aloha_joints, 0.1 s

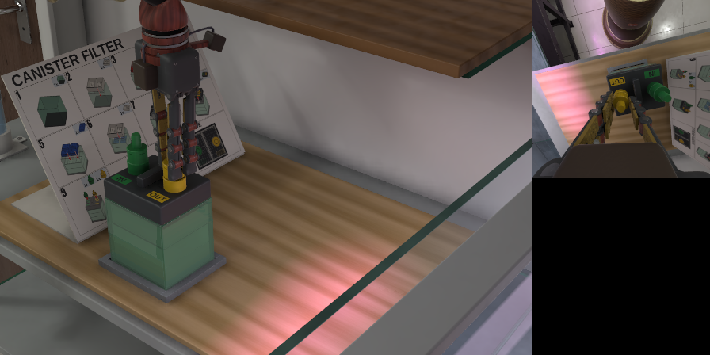R joints 9 -4 17 88 1 79 168, 516 -76 1072, 1 1 -100, -4 100 1, 30. Torso joints 21. Base. Camera -50 -1042 1681, 53 69 -50, 79 -61 0
[0.165, -0.077, 0.298, 1.529, 0.011, 1.384, 2.932, 0.23, 0.021, 0.000, 0.000, 0.000]

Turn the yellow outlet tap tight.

[0.166, -0.076, 0.296, 1.526, 0.010, 1.388, 2.926, 0.31, 0.021, 0.000, 0.000, 0.000]
